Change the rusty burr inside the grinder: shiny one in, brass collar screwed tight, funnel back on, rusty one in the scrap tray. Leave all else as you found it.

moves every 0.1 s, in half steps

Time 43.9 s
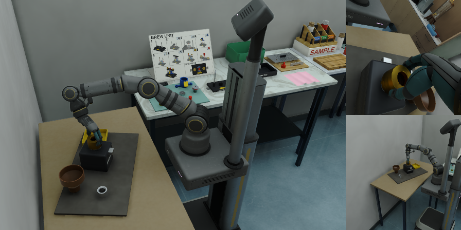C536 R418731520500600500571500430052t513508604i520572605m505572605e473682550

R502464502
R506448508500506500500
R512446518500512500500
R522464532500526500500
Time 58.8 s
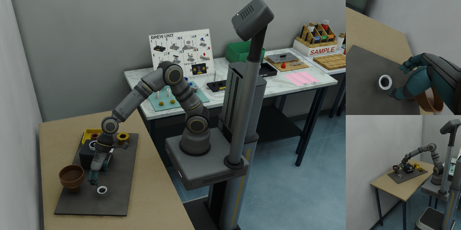C536 R431746477501600500453500412049t513508605i520570605m505570605e495661542

R500540496
hold
hold
hold
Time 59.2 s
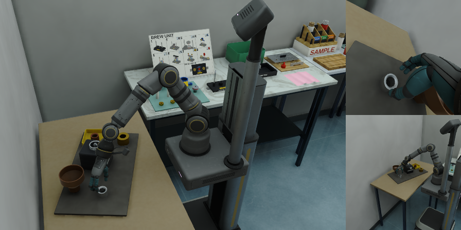C536 R431751476500600500453500411049t513508605i520570605m505570605e492663542

hold
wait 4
R502516500
R502532498
R504546496502500500500
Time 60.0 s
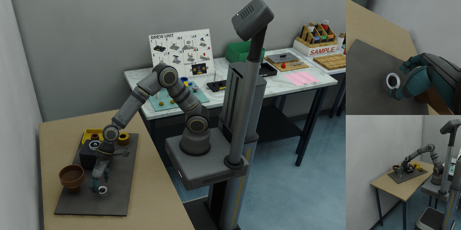C536 R431754476500600499453500412049t513508605i520570605m505570605e491664542

R502546498
R500532500
hold
hold
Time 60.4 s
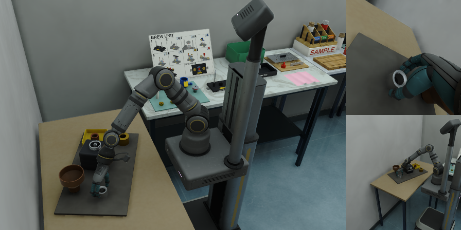C536 R431760475500600500453500412049t513508605i520570605m505570605e488666541

R500500500
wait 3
Rt499504500i500495500m500495500
hold
Rt500504500i500495500m500495500
Rt500504500i500495500m500495500
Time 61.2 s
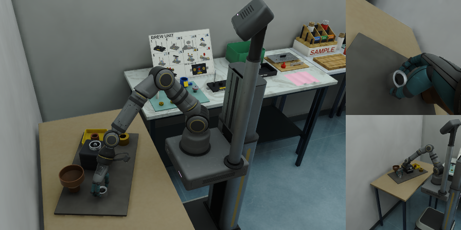C536 R431760475500600500453500412041t513511605i520565605m505566605e488666541

Rt500504500i500495500m500495500
Rt500504500i500495500m500495500
Rt500501500i499500500m500495500
Rt500505499i499498499m500498499
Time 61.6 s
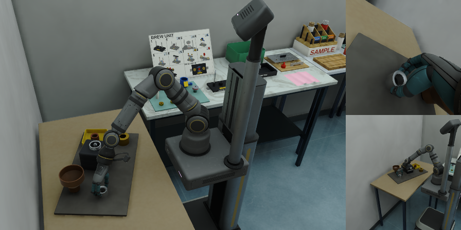C536 R431760475500600500453500412035t513514605i520561606m505561606e488666541

Rt501515497i499493499m500495498
Rt502524494i499488498m500491497
R500488500t502525493i499488497m500489496
R500472500t502525493i499486497m500488496
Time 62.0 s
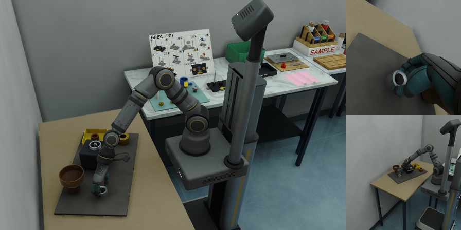C536 R431760475500600500453500412032t513516604i520561606m505560605e488666541

R498444504500502500500
R496416510m499488496
R492396524500506500500
R488388540500508500500
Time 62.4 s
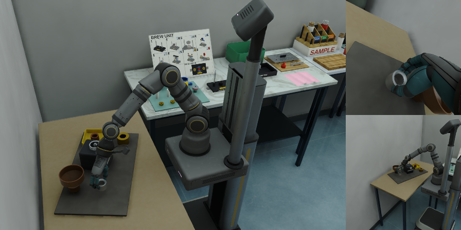C536 R431750476500600500453500412032t513516604i521561606m505560605e495661541

R482394560500514500500
R477408578500518500500
R471426594500522500500
R467442606500524500500
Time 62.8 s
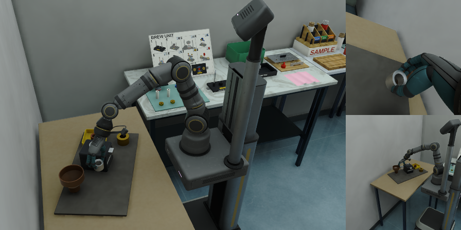C536 R428733486500600500445500416032t513516604i521561606m505560605e505656543

R465456612500524500500
R463464616500526500500
R465474614500526500500
R465486610500526500500
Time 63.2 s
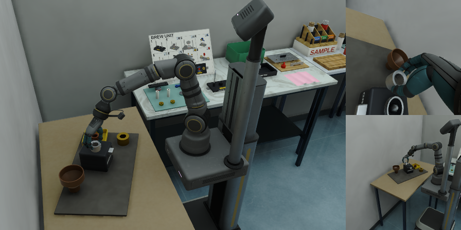C536 R422725506500600500434500425032t513516604i521561606m505560605e510655546

R473506588500520500500
R484526556500512500500
R494534524
R498524506
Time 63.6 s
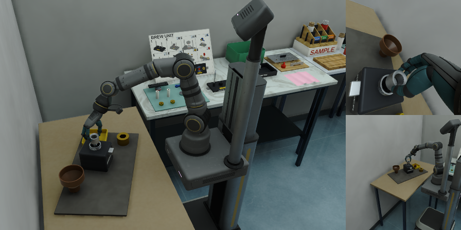C536 R418726519500600500426500433031t513516604i521561606m505560605e509655548

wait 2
R500500500
hold
R500502500
R498504500
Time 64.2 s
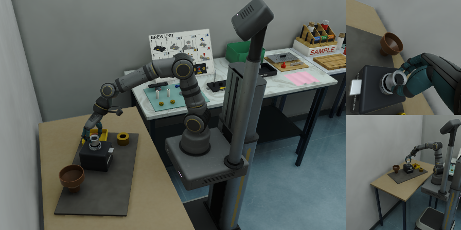C536 R418729520500600500426500433031t513516604i521561606m505560605e508655548

R498508500
R498510500
R498512500
R498512500
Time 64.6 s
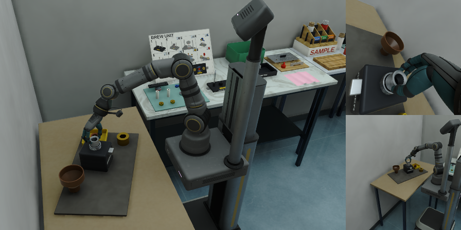C536 R418731520500600500426500433031t513516604i521561606m505560605e508656548

R498512502
R500512502
R500512502
R500512500
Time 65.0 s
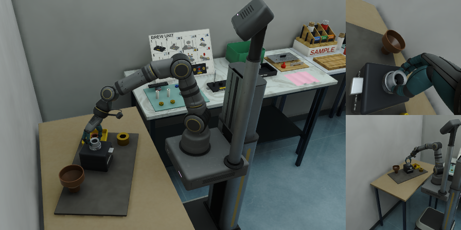C536 R418733520500600500426500433031t513516604i521561606m505560605e507656548

R498510500
R500510500
R500508500
R500506500t503525493i498486496
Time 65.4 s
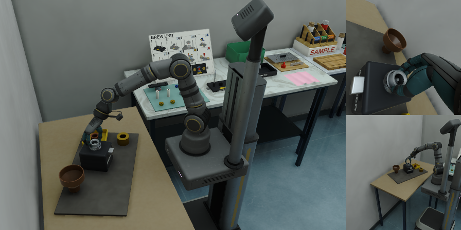C536 R418735520500600500426500433031t512516604i521560606m505560605e506656549

hold
hold
R500502500500498500500t501513498i499493499m500494499
R500502500500496500500t499500500i500500501m500500501
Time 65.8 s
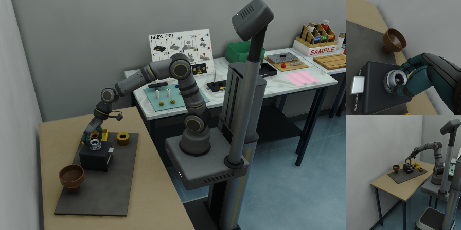C536 R418735520500600500426500433031t513516604i521560605m505560605e506656549

R500502500500494500500t500499500i500501500m500501500
R500498500t500499500i500501500m500502500
R498484500t500499500i500502500m500503500
R500468502500498500500t500498500i500503500m500503500
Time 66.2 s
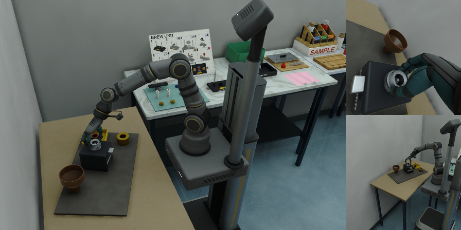C536 R418734520500600500428500431037t512513605i521562606m505562605e506656549

R510454518500492500500t500493500i500509500m500508500
R526450540500484500500t500489500i499513500m500513500
R544468568500476498500t500487500i499515500m500515500
R555490586500468498500i499510499
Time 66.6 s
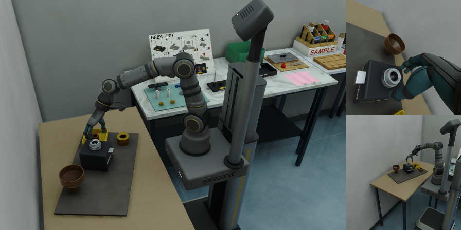C536 R421727525499600500433500426059t512503605i520576606m505575606e511655548

R563510598500464498500
R565516602500462500500t500499500
R565522600500462500500
R561532594500464500500
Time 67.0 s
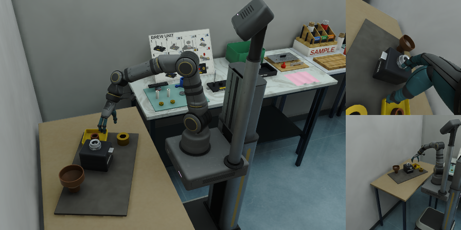C536 R432729542499600500451499413069t512498605i520580605m505580606e514654550

R553546584500468498500
R546562570500474498500
R534574552502482498500
R524580534502488498500e476516540
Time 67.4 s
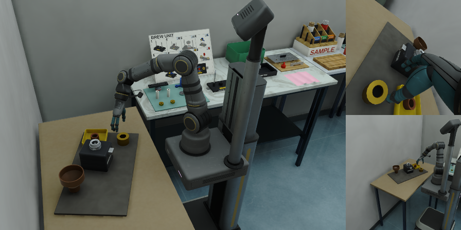C536 R440737554499600499465499406069t512499605i520580605m505580606e511656555

R512574520502492500500
R506560510500496500500
R500536504
R500518500
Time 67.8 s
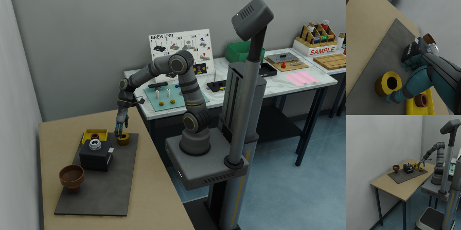C536 R443749558500600500469500405069t512499605i520580605m505580606e508658561

hold
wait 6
R498500498
hold
hold
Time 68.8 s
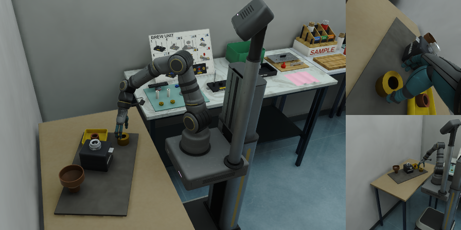C536 R442750557500600500469500405069t512499605i520580605m505580606e507658561

R498510500
R496522500
R496532500
R496536500
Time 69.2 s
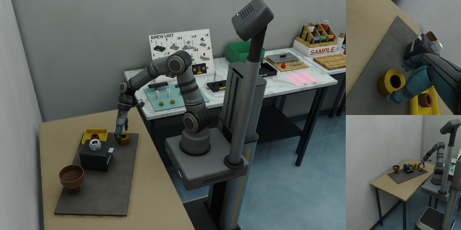C536 R442754557500600500469500405069t512499605i520580605m505580606e506659563

R498536500
R500532500
R500522498
hold
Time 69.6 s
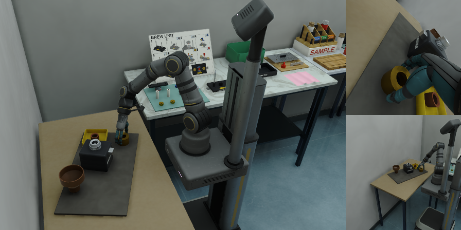C536 R442759557500600500469500405069t512499605i520580605m505580606e504661565

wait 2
Rt500501500i500497500m501498500
Rt500503500i500494500m501495500
Rt500503500
Rt500503500i500494500m500495500
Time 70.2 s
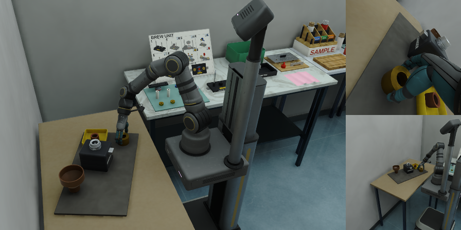C536 R442759557500600500469500405062t512501605i520575605m506576606e503661565

Rt500503500i500494500m500495500
Rt500503500i500494500m500495500
Rt500503500i500495500m500495500
Rt500498500i501500500m500495500
Rt500502500i500498500m500498499
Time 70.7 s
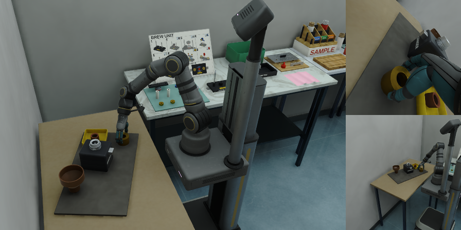C536 R442759557500600500469500405055t512502605i520570605m506570606e503661565

Rt501511500i499495500m500496499
Rt501520499i499491499m499493498
Rt501520499m499492499
R498496500t501521498i499489499m500490498
R498480500
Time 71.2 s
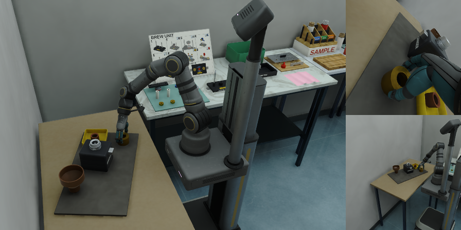C536 R442759557500600500469500405052t513505605i520569605m505570605e503661565

R498458500500498500500
R496426494500494500500t500520498
R490402486500488500500
R482390472500476500500
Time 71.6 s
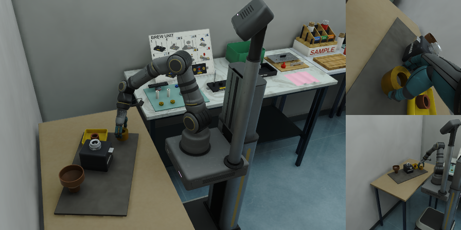C536 R441749556500600500472500404052t512505605i520569605m506570605e507658561

R474394460500468500500
R468412454500460498500
R466430450500456498500
R466448450500454498500
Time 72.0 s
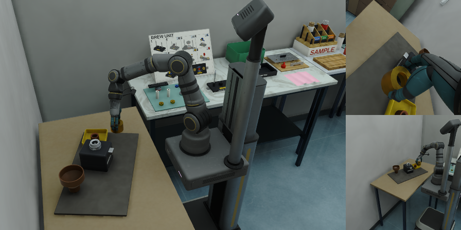C536 R437734550500600500490500401052t512505605i520569605m506570605e506658558

R466460450500456500500
R466468450500456500500
R466474450500456500500
R466478448500454500500
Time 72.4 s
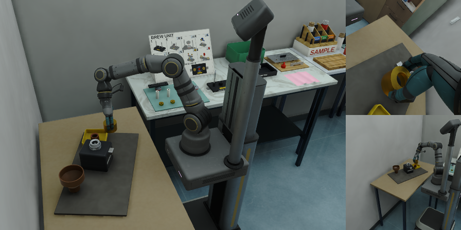C536 R431726541500600501520500402052t512505605i520569605m506570605e498662559

R466482450500454500500
R466484448498454500500
R466484450498456500500
R466482448500456500500
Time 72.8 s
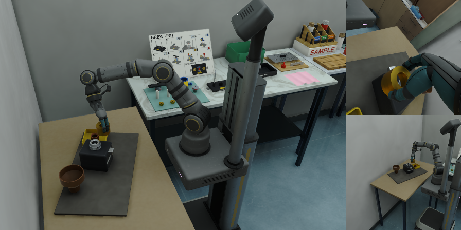C536 R426724533500600500543500410052t512505605i520569605m506570605e488668558

R466482448500454502500
R466488448500454502500
R468498450500458500500
R476518462500468500500
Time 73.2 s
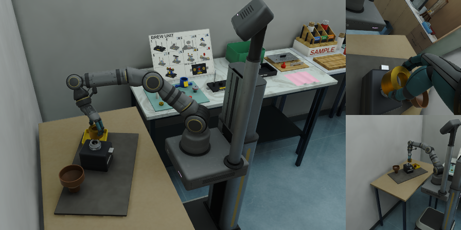C536 R420721523500600500568500427052t512505605i520569605m506570605e477678552

R486532476500480500500
R494530492
R498516498
hold
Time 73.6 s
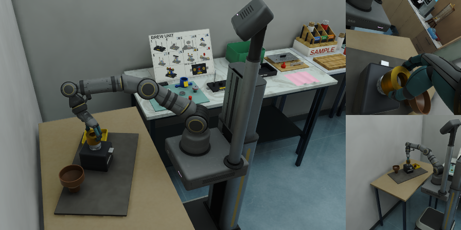C536 R418726520500600500574500433052t512505605i520569605m506570605e473683549

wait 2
R500500500
R502504500
R504508500
R506510502t502520498
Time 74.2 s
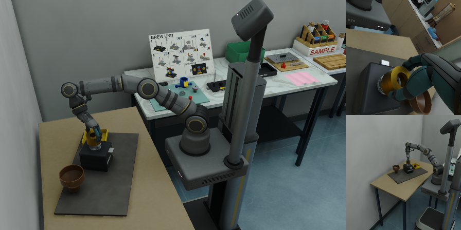C536 R418727520500600500574500433052t512505605i520569605m506570605e473683549

R504512502
R502512500
R500512500
R500510500
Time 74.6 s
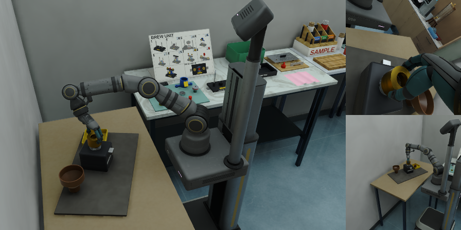C536 R419729520500600500574500433052t513505605i520569605m506570605e474682550

R500510502
R500512502
R500512500
R500512500
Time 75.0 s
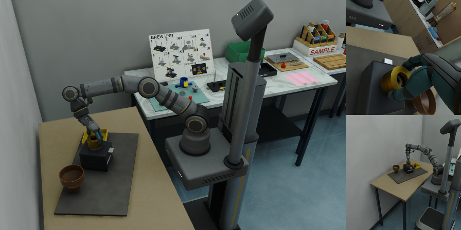C536 R419731520500600500574500433052t513505605i520569605m506570605e474682550

R500508500
hold
hold
R496502502500514500500t501522498
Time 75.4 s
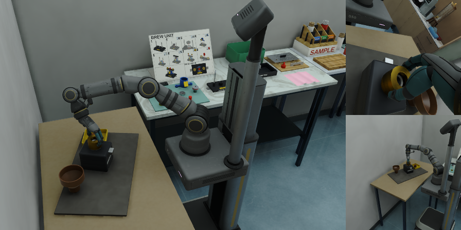C536 R419732520500600500574500433052t513505605i520569605m506569605e473682550

R494500502500530500500t501523498i499488499m499489498
R494500502500558500500
R494500502500580500500
R496500502500606500500
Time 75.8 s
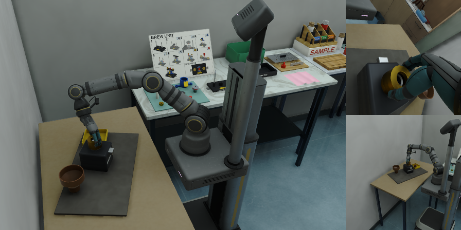C536 R418732520500600500547500412051t513506605i520570605m505570605e478677554

R496500502500622500500
R498500502500632500500
R498502502500634500500
R498502502500636500500
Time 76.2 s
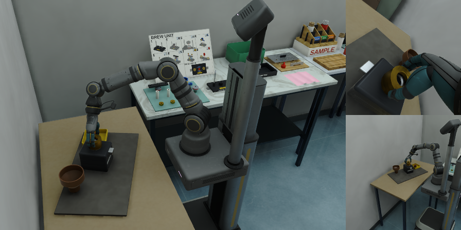C536 R418732519500600500474500404051t513505605i520569605m505570605e494663554

R498502502500634500500
R498502504502630500500
R500502504502622500500t499522497
R500502504502610500500
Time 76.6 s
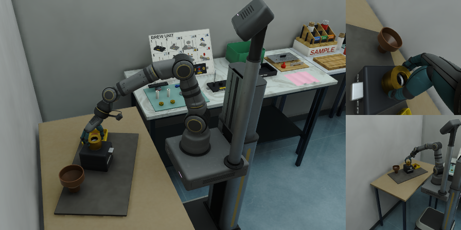C536 R418732519501600500419501442051t513506605i520569605m505570605e509655546

R500502504500598500500
R500502502500588500500
R502502502500586500500e510498470
R502502502502590500500
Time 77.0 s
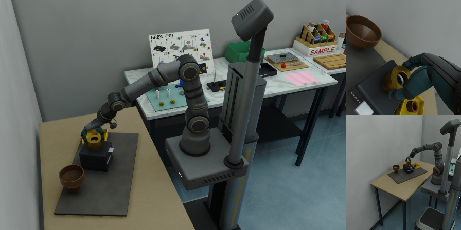C536 R418732520500600499400500500051t512506605i520570605m505571605e513654541

R500502502502596500500
R500502502502608500500
R500500502502620498500
R500502502502630498500
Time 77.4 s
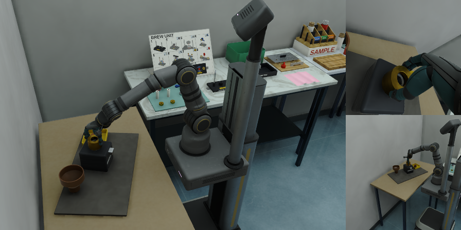C536 R418732520500600498420501560051t511506604i520570606m505571605e509656535

R500502502502634498500
R502502502502636498500
R502502500502634498500
R502502500502634498500
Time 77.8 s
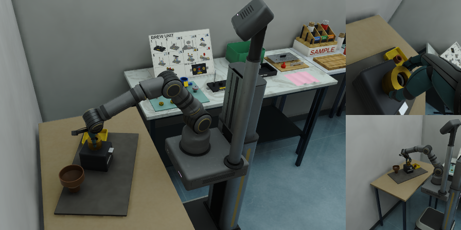C536 R418732520499600499478501597051t511506604i520569606m505571605e496664525

R502502498500630498500t502521498i499487498
R502500498500598498500
R502500498500554498500
hold
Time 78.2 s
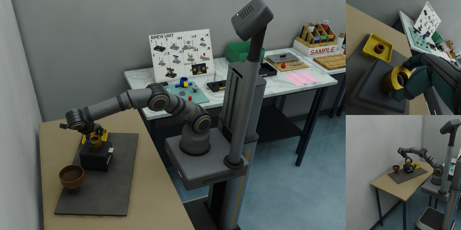C536 R418733520500600501539500592051t512506604i521569605m505570605e484676520

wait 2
Rt501513499i499492499m500493499
R500500498498494500500t500502500i500499500m500499500
R500498498498490500500t500499500i500501500m500501500
R500498498498480500500t500499500i500501500m500501500
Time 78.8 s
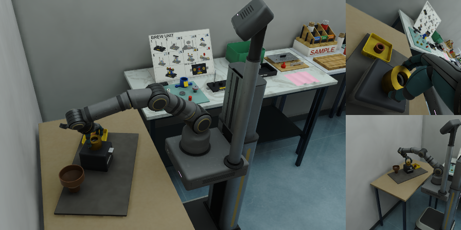C536 R418733520500600500539500592053t512505604i521571605m505571605e484675521

R500498498500460500500t499498500i500501500m500502500
R498498498500436500500t499498500i500502500m500502500
R498498500500406500500t500494500i500507500m500507500
R500498500500384500500t500497500i499508500
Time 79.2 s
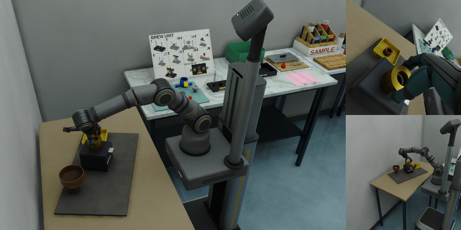C536 R418732520500600500514500599059t512502604i521574605m505574605e490669522

R500498502500370500500t501498500i499505500
R502498500500364500500i499501500m500501500
R500500502500364500500i500499500
R500500500500366500500m500499500
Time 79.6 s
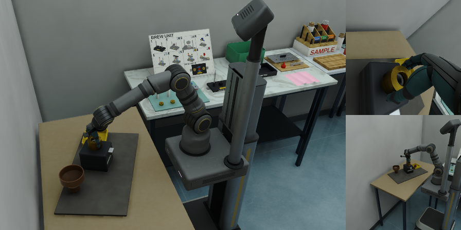C536 R418732520500600500434501575067t513499604i520580605m505580605e505658531

R500500502500374500500t500501500i500499500
R500500500500384500500
R500500500498394500500
R498500502498404500500
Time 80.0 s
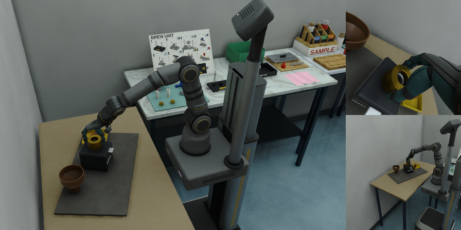C536 R418733520501600500401501513066t513500604i520579605m505579605e513654539

R496498502498410502500
R496500502500412502500e484504530
R496498502500406502500
R496498502500396500500
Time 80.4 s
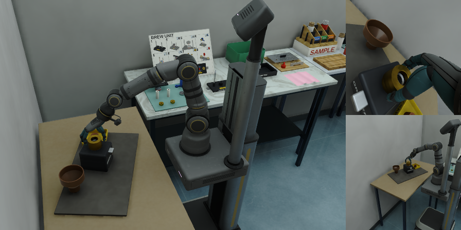C536 R418733520501600501408501461066t513500604i520579605m505579605e512654544

R496496498498384500500e438522548
R498498496498372500500
R498500498498366500500
R500500500498362500500
